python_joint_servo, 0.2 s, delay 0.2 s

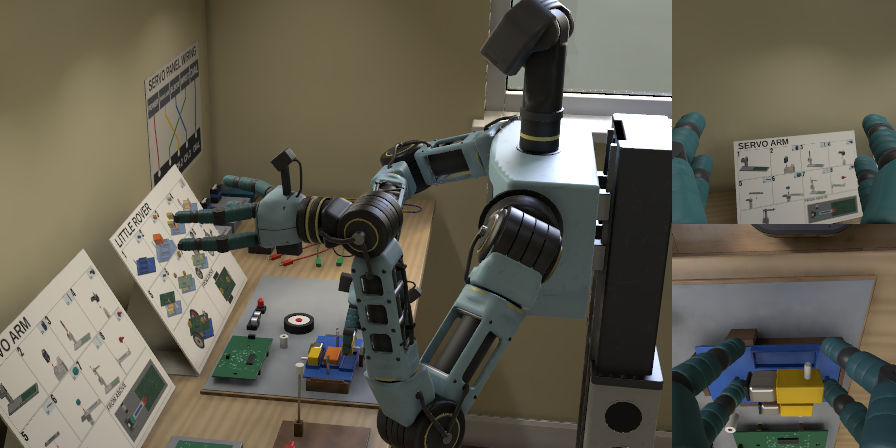R joints 66 34 -91 126 58 -91 2, 340 -60 83, 14 0 -99, -1 100 0, 56, tips 19 -36 131, 19 36 131, -19 37 131, -19 -37 131. L joints 24 29 38 136 58 -85 88, 470 373 485, 98 -19 -7, -19 -98 3, 112, tips 19 66 131, 19 -66 131, -19 -66 131, -19 66 131. Torso joints 680. Base. Camera 81 1598 980, 17 -91 -37, -98 -18 0
right.servo_j([1.160, 0.591, -1.580, 2.204, 1.012, -1.588, 0.028])
right.gripper.move(0.056)
right.move_thumb(0.019, -0.036, 0.131)
right.move_index(0.019, 0.036, 0.131)
right.move_middle(-0.019, 0.037, 0.131)
right.move_ring(-0.019, -0.037, 0.131)
left.servo_j([0.419, 0.505, 0.669, 2.370, 1.012, -1.490, 1.539])
left.gripper.move(0.112)
left.move_thumb(0.019, 0.066, 0.131)
left.move_index(0.019, -0.066, 0.131)
left.move_middle(-0.019, -0.066, 0.131)
left.move_ring(-0.019, 0.066, 0.131)
torso.move(0.680)
base.move(0.000, 0.000, 0.000)

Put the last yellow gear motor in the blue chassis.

right.servo_j([1.119, 0.586, -1.619, 2.160, 0.957, -1.536, 0.005])
right.move_middle(-0.019, 0.026, 0.130)
right.move_ring(-0.019, -0.025, 0.130)
